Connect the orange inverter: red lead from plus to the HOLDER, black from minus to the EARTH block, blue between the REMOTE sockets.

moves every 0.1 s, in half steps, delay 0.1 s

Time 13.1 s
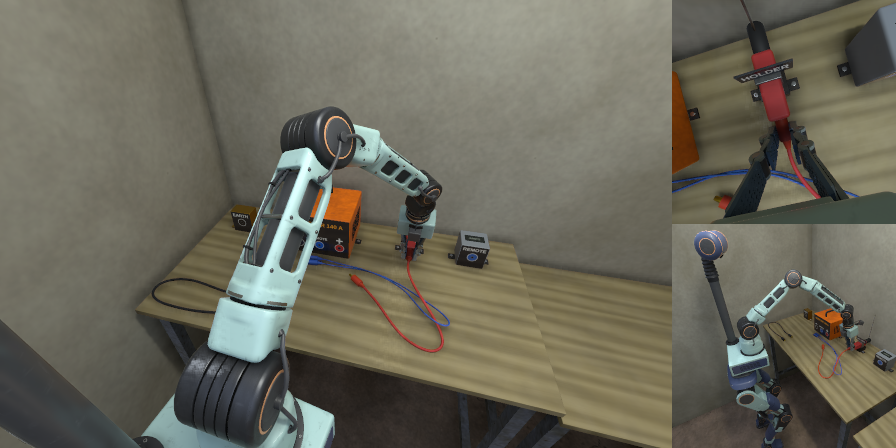C536 R555658430506597524597501474020e493544367

hold
R503498515504502499500
R501498509502502499500
R499500503
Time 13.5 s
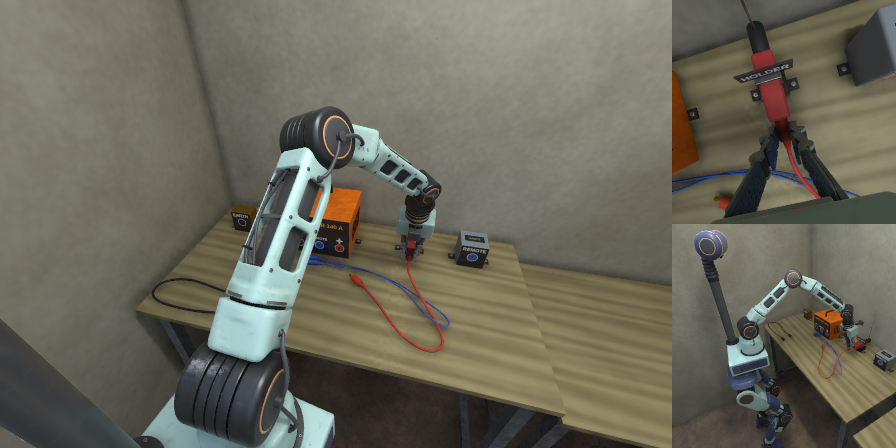C536 R555658430506597524597500474020e493544367

R499500498500502500500
hold
R499500498
hold
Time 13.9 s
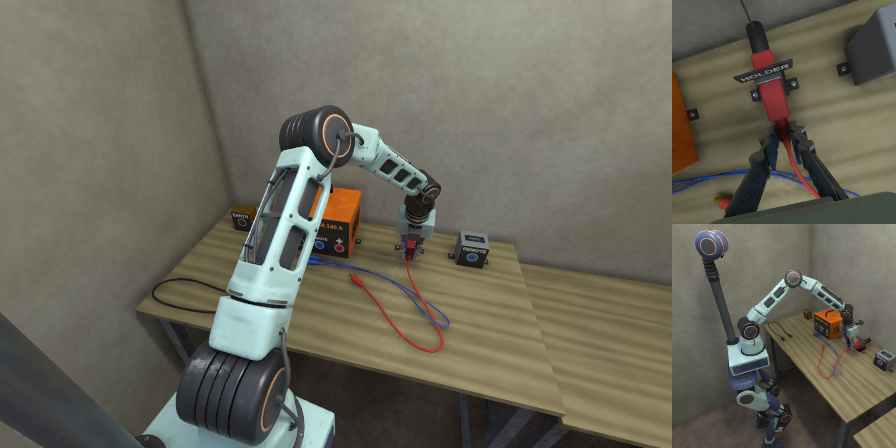C536 R555658430507597524596500473020e493543367

hold
R499500498500500500512
R500500500
hold
R501496502
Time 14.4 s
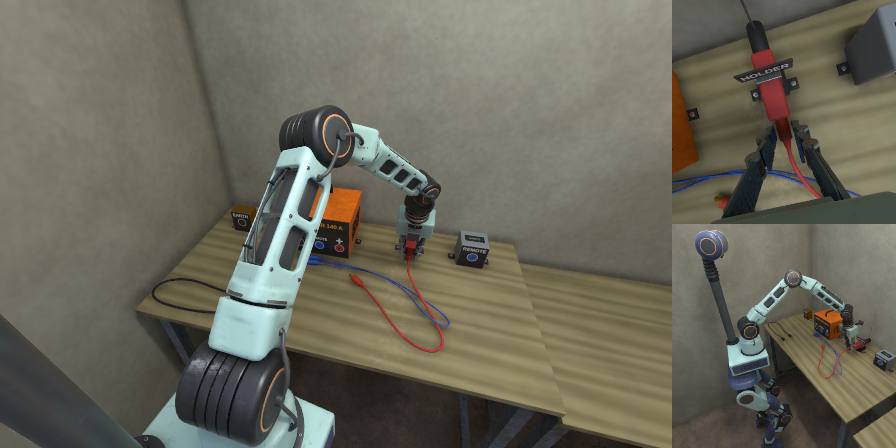C536 R555658430507597524596500473032e493543367

R501486497
R498472494
R496456486
R495446482
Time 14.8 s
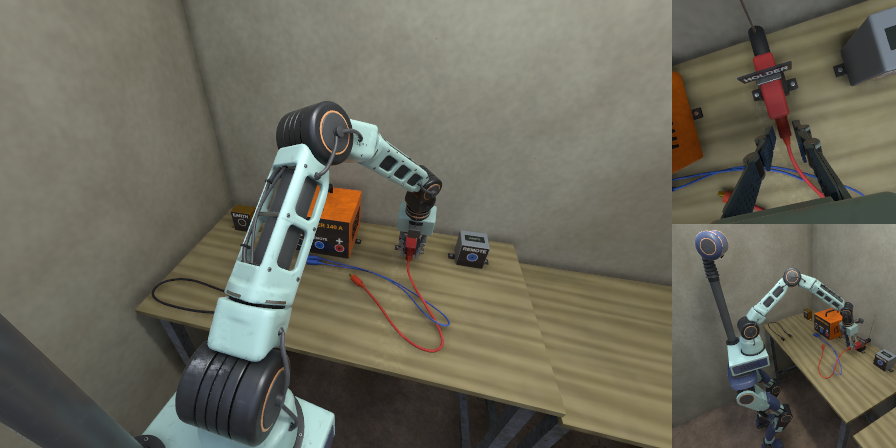C536 R555653429507597524596500474032e492542366

R497464485
hold
hold
hold
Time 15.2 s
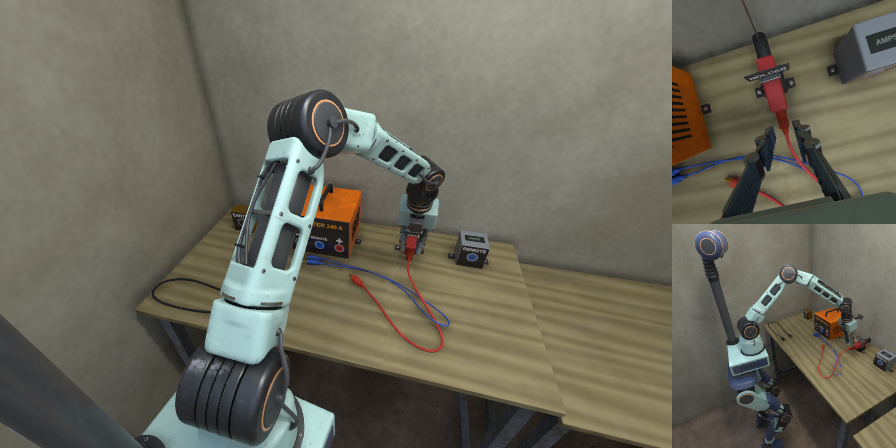C536 R554647426507597524596500473032e490537362

hold
R485500496498490501500
R468500488498476501500
R441502477498458501500
